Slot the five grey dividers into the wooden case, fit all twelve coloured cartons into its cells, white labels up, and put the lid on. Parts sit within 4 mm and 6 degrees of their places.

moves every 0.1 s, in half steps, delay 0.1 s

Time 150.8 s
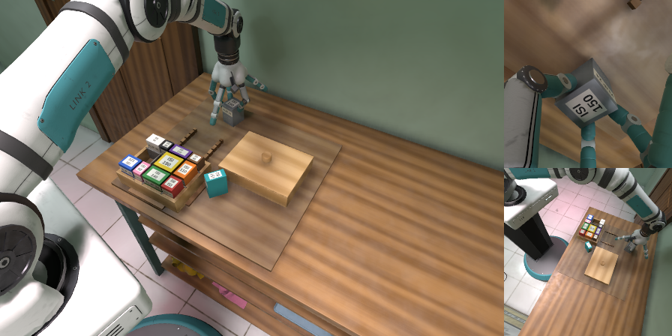C548 R488650456501600500426500567049t500468647i613463629m519526647r481527647l387463629e461541368

R497456495t500511496i494502505r503494497l506502505
R484432484i494502505m496491497l506502505
R468420466500498500500i494502505l506502505
R443426444500494500500i494502505l506502505
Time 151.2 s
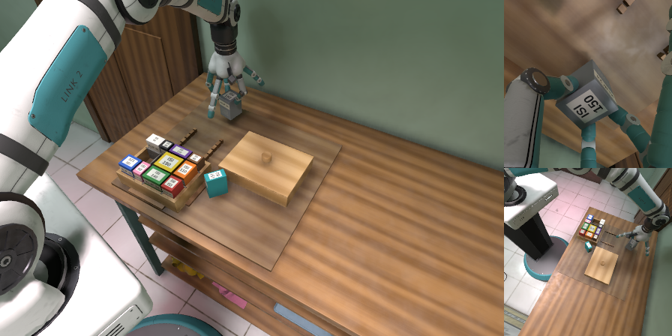C548 R484638453501600501426500567047t500469647i605466635m518526647r481527646l395466635e459529364

R424444426500492500500i494502504l506502504
R413464416498490501500i494502504l506502504
R411478413498490501500i493502504m497491497l505502504
R410488411498488501500i493502504l506502504
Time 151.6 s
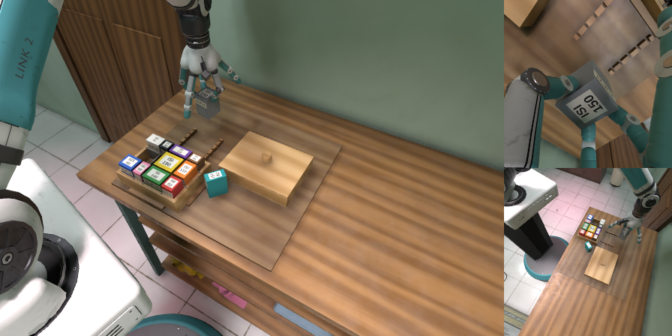C548 R466630436501600501421500562047t500469647i598468640m518526647r481527646l401468641e450508353

R409492409498488501500i494502504l504501502
R409496409498488501500i495502503l500500499
R410498411498488501500i496501502l500500499
R413498416498490501500i499500500l503501501
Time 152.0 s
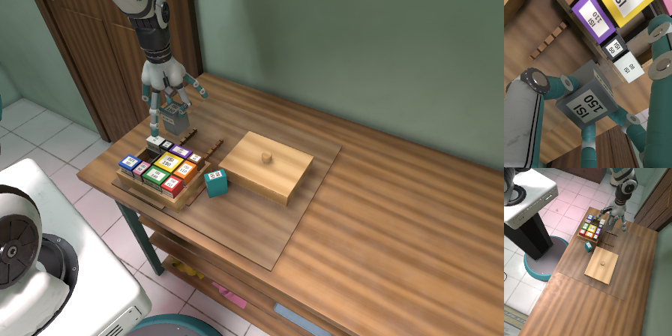C548 R446629417501600501416500554047t500469647i592470644m518526647r481527646l404469642e440496342

R420496423498492501500i499500500l506502503
R436496437499494503500i499501500
R455498453499496503500
R476498475
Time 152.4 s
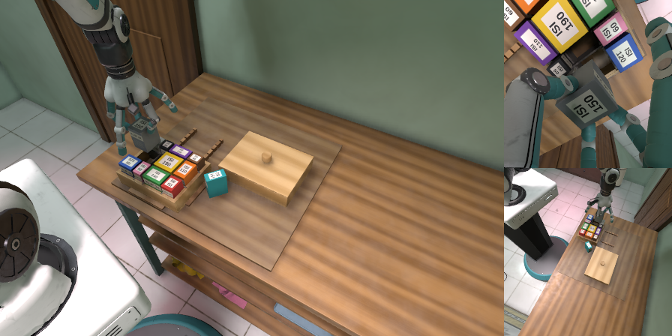C548 R432629403500600501413500550047t500469647i590471645m518526647r482527646l410471645e434490335

hold
Ri499500500m498490497r501493498
hold
R501500497499500498500
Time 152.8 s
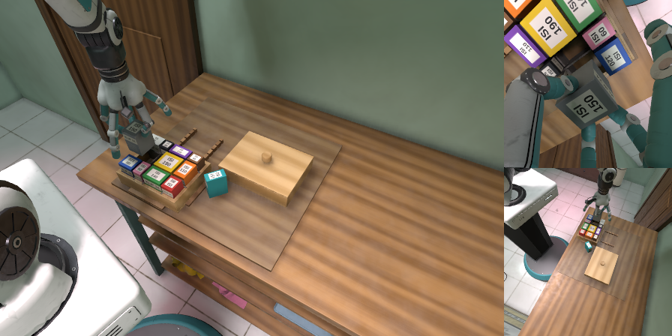C548 R431629402500600500413500550047t500469647i589471645m519526647r481527646l410471645e434490334

R498516497499500491500
R496534498500500486500
R494534499501500487500
R496524498503500493500
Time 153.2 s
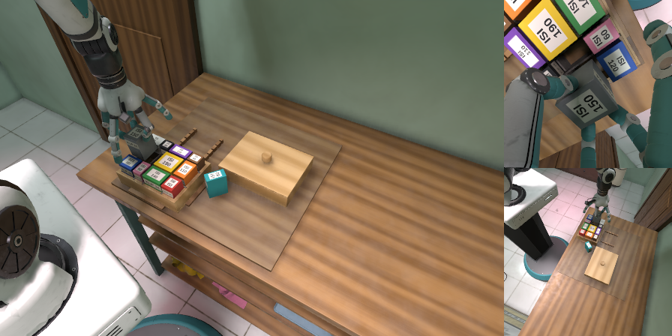C548 R431635402508600500414507550047t500469647i589471645m519526647r481527646l410471645e432493339

R498516497
R499510496502500499500
R497504495
R494502494
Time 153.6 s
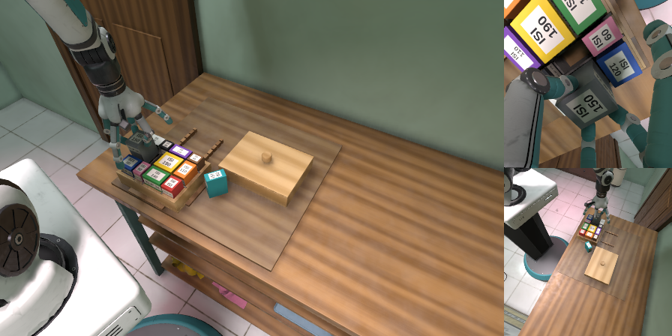C548 R430638402509600501414507550047t500469647i589471645m519526647r481527646l410471645e431494340

R498504497499500506500
R506508498497500509500
R513510501498500511500
R513512501498500511500
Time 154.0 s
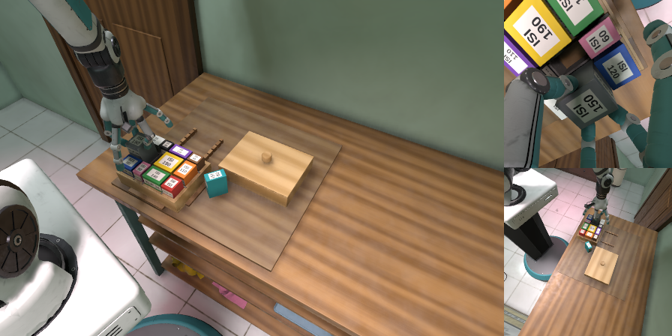C548 R431641402503600499414503550047t500469647i589471645m519526647r481526646l410471645e433496342

R507520500500500507500
R502528499
R501526497
R499518496
